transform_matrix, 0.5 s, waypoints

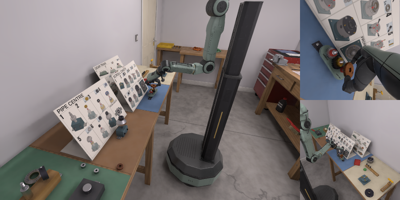R 478 71 72, -3 -49 -87, 99 10 -9, 30, tips 21 22 133, 22 89 132, 8 54 76, -14 51 68. Base. Camera 95 1312 654, 28 -83 -49, -94 -33 3
matrix: -0.126 0.992 -0.028 0.478 0.867 0.096 -0.489 0.071 -0.482 -0.086 -0.872 0.072; gripper: 0.030; thumb: 0.021 0.022 0.133; index: 0.022 0.089 0.132; middle: 0.008 0.054 0.076; ring: -0.014 0.051 0.068
base: 0.000 0.000 0.000

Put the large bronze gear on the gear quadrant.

matrix: -0.125 0.992 -0.026 0.478 0.868 0.097 -0.487 0.072 -0.481 -0.083 -0.873 0.064; gripper: 0.014; thumb: 0.022 0.042 0.127; index: 0.024 0.073 0.127; middle: 0.008 0.053 0.077
